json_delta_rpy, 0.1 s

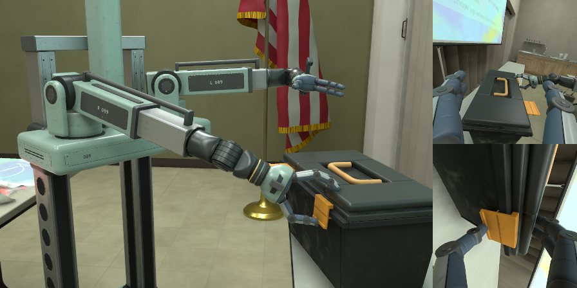R 771 40 204, 72 52 -46, 28 39 88, 77, tips 0 -38 146, 12 58 146, -12 54 146. L 528 386 431, 81 -58 -7, -57 -81 11, 126, tips 0 75 145, 12 -74 147, -12 -74 147. Camera 1282 -800 578, -69 68 -23, 70 71 -1

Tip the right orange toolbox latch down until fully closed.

{"right": {"position": {"x": 0.0, "y": -0.1, "z": 0.0}, "rotation": {"roll": 0.1, "pitch": -0.3, "yaw": 0.1}, "grip": 0.50, "thumb": {"thumb_x": 0.0, "thumb_y": 1.7, "thumb_z": -0.1}, "index": {"index_x": 0.0, "index_y": 3.7, "index_z": 0.1}, "middle": {"middle_x": 0.0, "middle_y": 1.9, "middle_z": 0.2}}, "left": {"position": {"x": 0.0, "y": -0.1, "z": 0.0}}}
